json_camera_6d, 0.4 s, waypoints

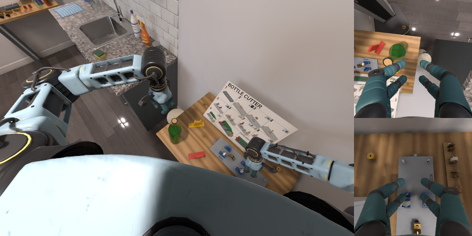R 427 288 654, 35 72 60, -75 60 -28, 30, tips 19 -23 131, 19 23 131, -19 23 131, -19 -23 131. L -64 -53 529, 0 44 90, -73 -61 30, 26, tips 18 21 131, 19 -21 131, -19 -21 131, -19 20 131. Base. Camera 804, 0 -45 -90
{"right": {"position": [0.427, 0.288, 0.654], "rotation": [0.561, 0.348, -0.752, -0.750, 0.598, -0.283], "gripper": 0.030, "thumb": [0.019, -0.023, 0.131], "index": [0.019, 0.023, 0.131], "middle": [-0.019, 0.023, 0.131], "ring": [-0.019, -0.023, 0.131]}, "left": {"position": [-0.064, -0.053, 0.529], "rotation": [-0.682, 0.657, -0.323, -0.732, -0.613, 0.298], "gripper": 0.026, "thumb": [0.018, 0.021, 0.131], "index": [0.019, -0.021, 0.131], "middle": [-0.019, -0.021, 0.131], "ring": [-0.019, 0.020, 0.131]}, "base": [0.000, 0.000, 0.000]}

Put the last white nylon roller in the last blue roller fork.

{"right": {"position": [0.400, 0.454, 0.595], "rotation": [0.560, 0.345, -0.753, -0.751, 0.595, -0.286], "gripper": 0.031, "thumb": [0.019, -0.023, 0.131], "index": [0.019, 0.023, 0.131], "middle": [-0.019, 0.023, 0.131], "ring": [-0.019, -0.023, 0.131]}, "left": {"position": [-0.064, -0.052, 0.529], "rotation": [-0.682, 0.657, -0.322, -0.732, -0.613, 0.297], "gripper": 0.026, "thumb": [0.018, 0.021, 0.132], "index": [0.019, -0.021, 0.131], "middle": [-0.019, -0.022, 0.131], "ring": [-0.019, 0.021, 0.131]}, "base": [0.000, 0.000, 0.000]}
